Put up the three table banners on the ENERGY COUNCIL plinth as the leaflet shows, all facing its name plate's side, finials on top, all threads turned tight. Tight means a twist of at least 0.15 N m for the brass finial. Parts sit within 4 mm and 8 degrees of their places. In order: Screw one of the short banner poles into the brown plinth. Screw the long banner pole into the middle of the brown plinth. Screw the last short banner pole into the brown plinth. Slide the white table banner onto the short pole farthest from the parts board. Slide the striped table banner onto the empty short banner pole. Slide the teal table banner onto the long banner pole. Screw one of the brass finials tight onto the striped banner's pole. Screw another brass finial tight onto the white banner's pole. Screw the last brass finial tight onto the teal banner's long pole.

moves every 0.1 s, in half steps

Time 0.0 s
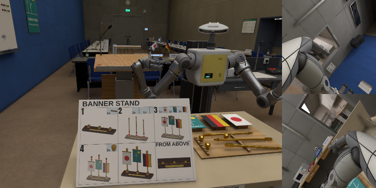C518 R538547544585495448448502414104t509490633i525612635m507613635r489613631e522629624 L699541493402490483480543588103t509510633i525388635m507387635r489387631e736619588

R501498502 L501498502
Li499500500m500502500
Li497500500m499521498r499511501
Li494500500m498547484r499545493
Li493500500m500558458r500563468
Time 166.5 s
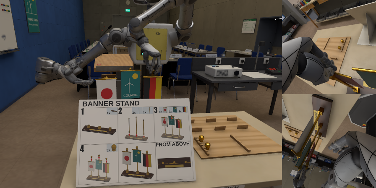C518 R426556509594467491534593516104t509490633i525612635m507613635r489613631e381566595 L514552505500600500419500559000t519448630i527444636m507427638r488454629e562452532

L501496504500514500500t502477486i492525488
L501496502500508500500t502477487
Lt502477487i492525488
Lt502477487
Lt502477487
Lt501481489i493521490m499517493r500492503
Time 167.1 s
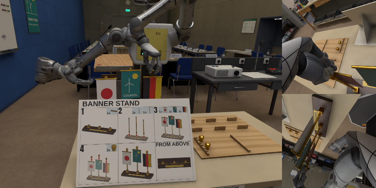C518 R426556509594467491534593516104t509490633i525612635m507613635r489613631e381566595 L514552505500600499422501562000t519447630i527443636m507427638r488454628e563452532

Lt498499498i497505497m499509496r500483504
Lt496522503i499485500m500498496r499471504
Lt495529504i499481500m500495497r499467505
Lt494533504i500483500m500497497r500473504
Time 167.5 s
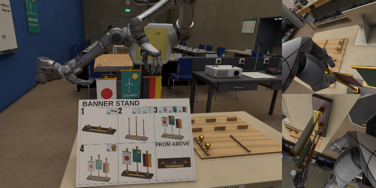C518 R426556509594467491534593516104t509490633i525612635m507613635r489613631e381566595 L514551505500600499422501562027t515469633i526428636m507423635r487426632e563451532

Li499490499m500497499r502487499
Lt499505500m500499500r501496499
Lt500498500r501499500
Lr500501500
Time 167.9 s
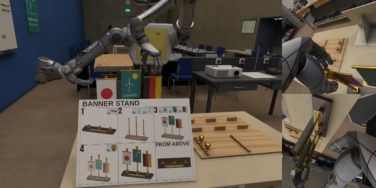C518 R426556509594467491534593516104t509490633i525612635m507613635r489613631e381566595 L514552505500600500422501563041t514479634i525422635m506421635r489420631e563452532

Lr500501500
hold
hold
hold
L503478503
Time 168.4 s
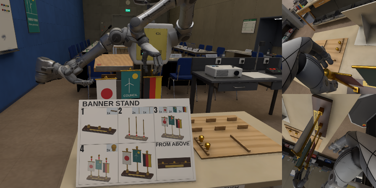C518 R426556509594467491534593516104t509490633i525612635m507613635r489613631e381566595 L514552505500600500422501563040t514478634i525422635m506421635r489420631e563452532

L503458503
L503440505
L501434502
L501444502
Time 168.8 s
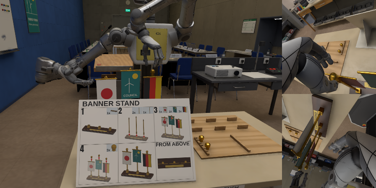C518 R426556509594467491534593516104t509490633i525612635m507613635r489613631e381566595 L514541505500600500422501563040t514478634i525422635m506421635r489421631e566446536

L501462502
L501482502
hold
hold
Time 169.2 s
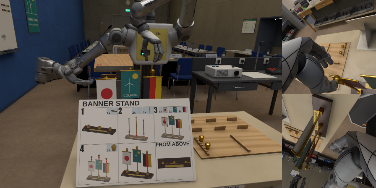C518 R426556509594467491534593516104t509490633i525612635m507613635r489613631e381566594 L514536505500600500422500563040t514478634i525422635m506421635r489421631e567444537

L503498503
hold
hold
hold
L503498503
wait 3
B500497500
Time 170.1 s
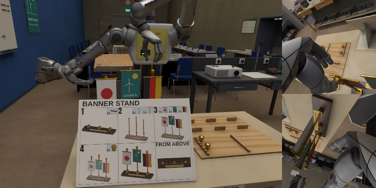C518 R426556509594467491534593516104t509490633i525612635m507613635r489613631e381566595 L514536505500600500422501563040t514478634i525422635m506421635r489421631e568444537

B500488500
B501475501
B501464501
B501455501
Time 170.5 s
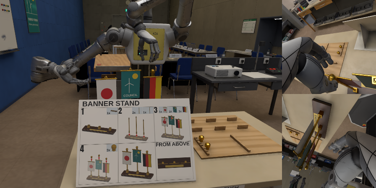C518 R418556508594467491534593516104t509490633i525612635m507613635r489613631e372566593 L506536504500600500422500563040t514478634i525422635m506421635r489421631e558444536

B501451501
B501451501
B501455501
B501462501
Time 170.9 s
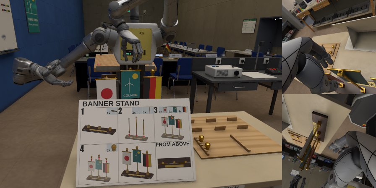C518 R396556504594466492535592516104t509490633i525612635m507613635r489613631e353566589 L485536500501600500422501563040t514478634i525422635m506421635r489421631e539444532

B501474501
B501487500
hold
hold
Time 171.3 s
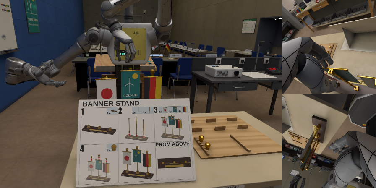C518 R390556502594467492534593516104t509490633i525612635m507613635r489613631e346566587 L479536498501600500422501562040t514478634i525422635m506421635r489421631e533443531

hold
hold
hold
hold
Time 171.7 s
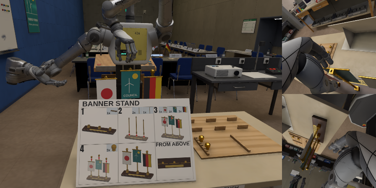C518 R390556502594467492534593516104t509490633i525612635m507613635r489613631e346566587 L479536498501600500422501562040t514478634i525422635m506421635r489421631e532444531

hold
hold
L523484490495502505500t500501500i500499500m500499500r500499500
L544476475489506511500
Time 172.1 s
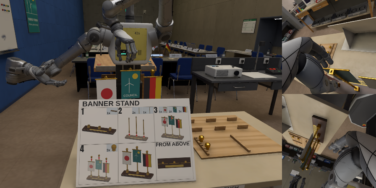C518 R390556502594467492534593516104t509490633i525612635m507613635r489613631e346566587 L480535497499600498422500563040t514478634i525422635m506421635r489420631e534443531

R501498502 L576488458481514518500
L600510446474518520500
L609530441474518518500
L605542441480516513500
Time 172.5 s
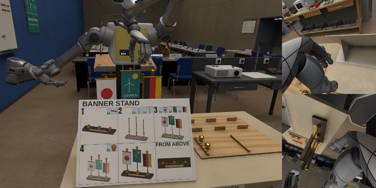C518 R391556502594467492534593516104t509490633i525612635m507613635r489613631e346566587 L498536486485598484430501571042t514479634i525421635m506420635r489420631e558443533

L601552442485516508500e591536500
L596558443488514505500e581540501
L596562445491514502500
L595564447492514498500
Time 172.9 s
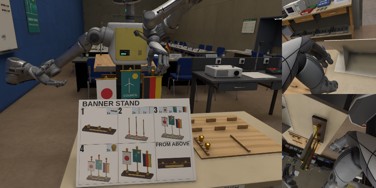C518 R390556502594467492534593516104t509490633i525612635m507613635r489613631e346566587 L518548473479595478438504579042t514479634i525421635m506420635r489420631e577451534

L595566447495512497500
L593570447497512495500
L593572447498512493500e541552493
L591574448500514492500e531550492
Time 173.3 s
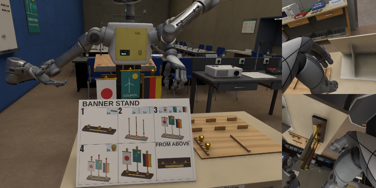C518 R390556502594467492534593516104t509490633i525612635m507613635r489613631e346566587 L537563462480596479446508584042t514479634i525421635m506420635r489420631e588462534

L588576449502514492500e524552488
L586578451505514491500
L583580452506514487500
L581584452508516486500
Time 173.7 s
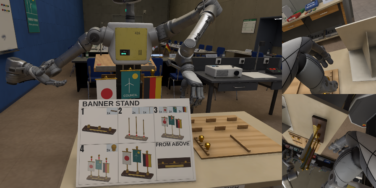C518 R390556502594467492534593516104t509490633i525612635m507613635r489613631e346566587 L555579451485598485456507590042t514479634i525421635m506420635r489420631e592472531

L579586453510516484500e502576476
L574586456513516483500e512594480
L566584464513516483500e505594481
L558578470512512487500
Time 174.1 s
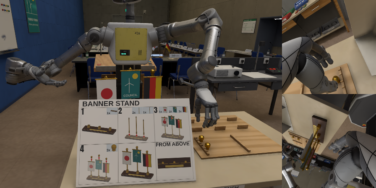C518 R390556502594467492534593516104t509490633i525612635m507613635r489613631e346566587 L571598442496600496468502595042t514479634i525421635m506420635r489420631e593489527

L541560478506508491500
L526542486502504494500
L512520495499502498500
hold
